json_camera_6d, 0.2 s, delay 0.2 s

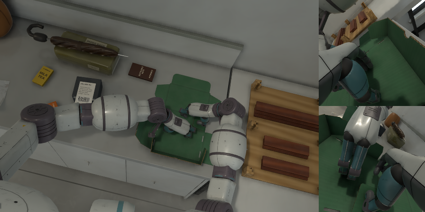R 156 65 1443, -19 37 91, -90 -43 -1, 32, tips 25 21 136, 24 92 135, 9 55 93. L 83 125 1412, -6 30 95, -98 -19 0, 72, tips 21 -11 153, 28 -103 154, 6 -105 154. Base. Camera 1342, 9 -42 -90
{"right": {"position": [0.156, 0.065, 1.443], "rotation": [-0.391, 0.821, -0.417, -0.901, -0.434, -0.010], "gripper": 0.032, "thumb": [0.025, 0.021, 0.136], "index": [0.024, 0.092, 0.135], "middle": [0.009, 0.055, 0.093]}, "left": {"position": [0.083, 0.125, 1.412], "rotation": [-0.177, 0.935, -0.308, -0.982, -0.187, -0.002], "gripper": 0.072, "thumb": [0.021, -0.011, 0.153], "index": [0.028, -0.103, 0.154], "middle": [0.006, -0.105, 0.154]}, "base": [0.000, 0.000, 0.000]}

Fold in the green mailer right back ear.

{"right": {"position": [0.161, 0.064, 1.440], "rotation": [-0.392, 0.820, -0.418, -0.900, -0.436, -0.011], "gripper": 0.030, "thumb": [0.025, 0.023, 0.134], "index": [0.024, 0.092, 0.135], "middle": [0.009, 0.054, 0.093]}, "left": {"position": [0.075, 0.130, 1.426], "rotation": [-0.185, 0.933, -0.310, -0.980, -0.197, -0.007], "gripper": 0.073, "thumb": [0.022, -0.011, 0.153], "index": [0.030, -0.105, 0.154], "middle": [0.006, -0.105, 0.154]}, "base": [0.000, 0.000, 0.001]}
